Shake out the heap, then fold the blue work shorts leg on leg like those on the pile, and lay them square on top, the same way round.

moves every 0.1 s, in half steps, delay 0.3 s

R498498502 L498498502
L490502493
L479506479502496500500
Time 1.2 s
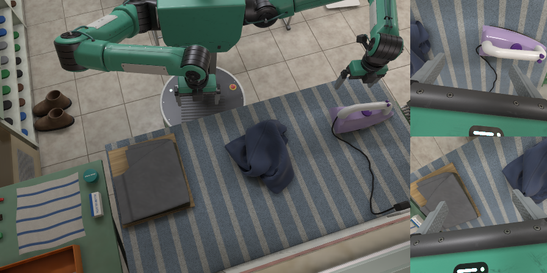C568 R492723367500600500600500506110e402682389 L631740392500600501600500506110e649700482

L466512462504494500500
L453520443506492500500
L445524435508490500500
L441524433506490502500
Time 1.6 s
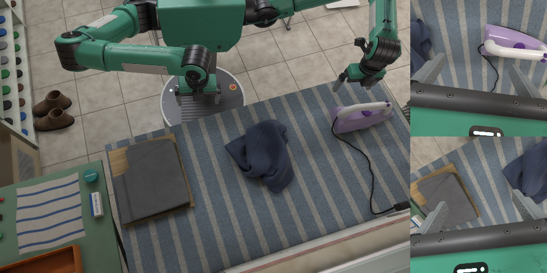C568 R492722367500600500600500506110e402682389 L627742388499600502600500508110e647693477

L441524433506490502500
L443524433506490502500
L445524433506490502500
L445524433506488500500
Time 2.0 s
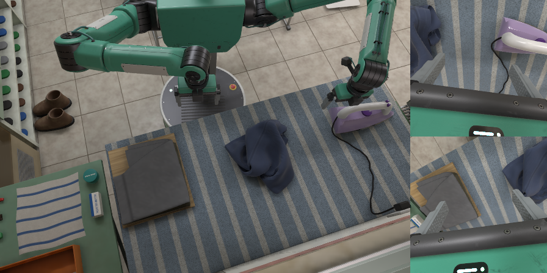C568 R492723367500600500600500506110e402682389 L616748373498600509599500516110e638681458

L443524433506488500500
L443522435504490502500e465518412
L451520443504492502500e478532425
L464516458504494500500e485534441
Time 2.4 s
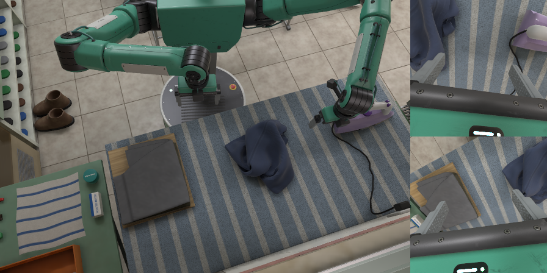C568 R492723367500600500600500506110e402682389 L602754356497599515597500525110e627676438

L477508475502496500500e490524461
hold
L498496502
hold
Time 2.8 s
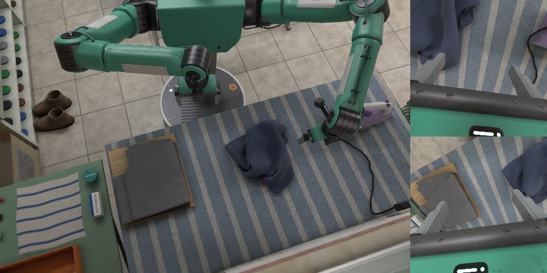C568 R492723367500600500600500506110e402682389 L596758348496598517596499528110e624682426

hold
hold
hold
L498494504
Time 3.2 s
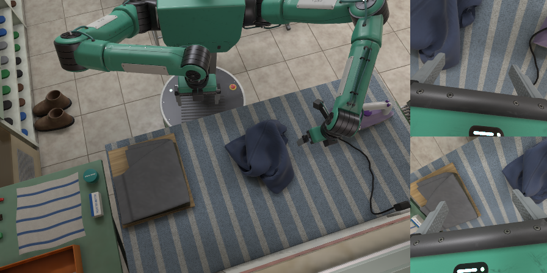C568 R492722367500600500600500506110e402682389 L596758348495598517596500529110e624682426

hold
hold
hold
L500500502498506502467
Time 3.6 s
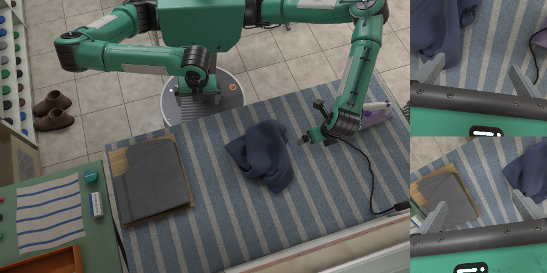C568 R492723367500600500600500506110e402682389 L596757348495598517596500529110e624682426

L502504500496514502500
L504508500494522502500
L506512500492530504500
L506512502492532504500
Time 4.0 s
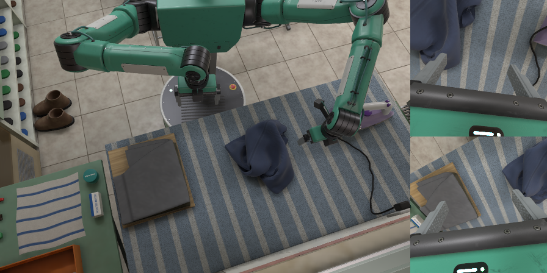C568 R492723367500600500600500506110e402682389 L597758348495599515598501522077e625683427

L506512502492532504500
L506512500492532504500
L506512500492532504500
L506512500492532504500
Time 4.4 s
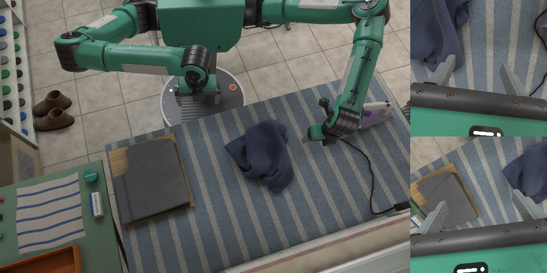C568 R492723367500600500600500506110e402682389 L598761348496599511600504501077e628686429

L506512500492532504500
L508512500490532503500
L506512502490532503500
L506512502492532506500
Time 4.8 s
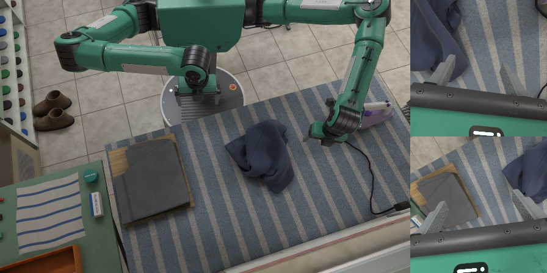C568 R492723367500600500600500506110e402682389 L600765347494600505596507473077e631689431

L506512500492532504500
L506512500492530504500
L506512500492532504500
L506512500492532504500
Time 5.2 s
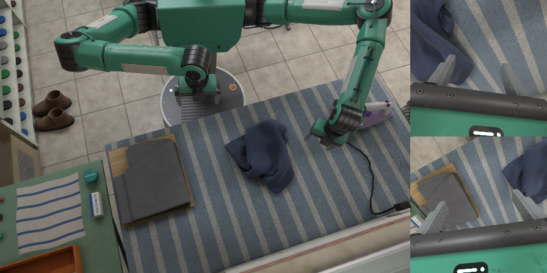C568 R492723367500600500600500506110e402682389 L602768347492600500587507450077e635693433

L506510502492532504500
L504512502492532504500
L504512502492532504500
L506512500492532504500
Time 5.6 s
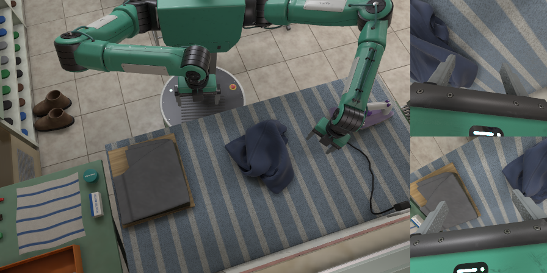C568 R492723367500600500600500506110e402682389 L604771347488599497572506431077e638697435

L506510500492532504500
L506512502492532504500
L504512502492530504500e502504502
L504508502492524504500e500500500
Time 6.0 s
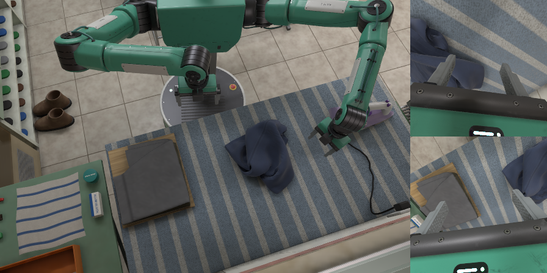C568 R492723367500600500600500506110e402682389 L605774347485599494555504417077e640701437

L502504502494518504500
L500502502498510502500
hold
L498496502
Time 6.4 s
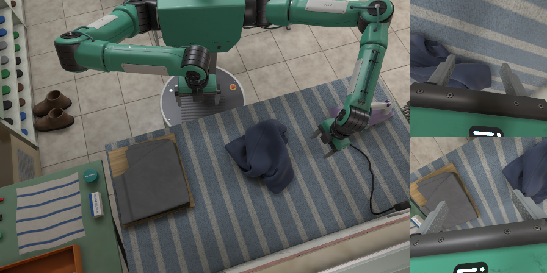C568 R492722367500600500600500506110e402682389 L606776347480598492538501407077e642702439

hold
hold
hold
L490510503500502498480
L478524505
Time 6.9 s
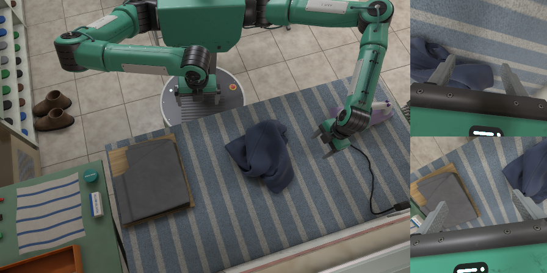C568 R492723367500600500600500506110e402682389 L606776347480598493537501407077e642702439

L466538504500504498500e485488477
L460548506500506498500e480486469
L456552508500506498500e480492467
L456554508500506498500e478494465
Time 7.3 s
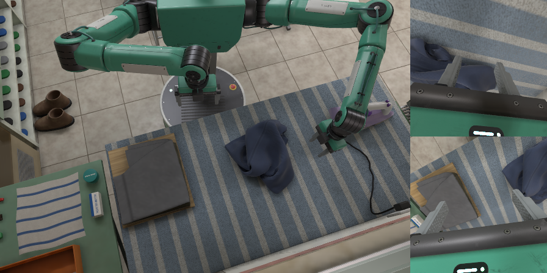C568 R492722367500600500600500506110e402682389 L603781347481598493536500407057e640701436

L456554508500506498500e472490458
L458550508500506498500e472494458
L466540506500504498500
L474530505500502498500
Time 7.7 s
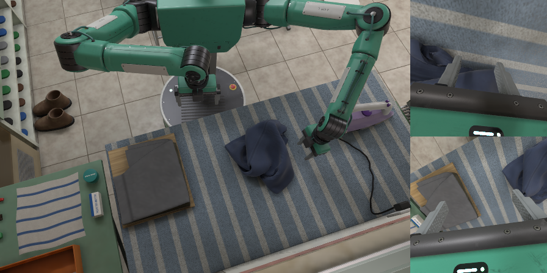C568 R492722367500600500600500506110e402682389 L592795348483598495531500405057e635699429

L486514503
hold
hold
L482498499500500498500
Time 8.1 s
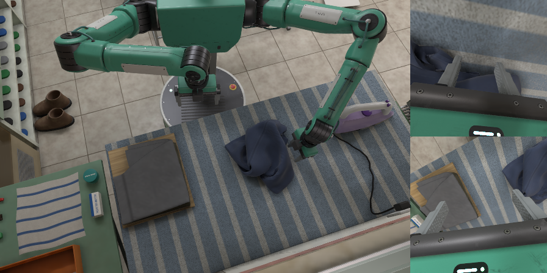C568 R492723367500600500600500506110e402682389 L588801349484599495529500404057e632699424

L466498494500502494500
L458500492500502494500
L460500492502500494500
L460500494502500494500
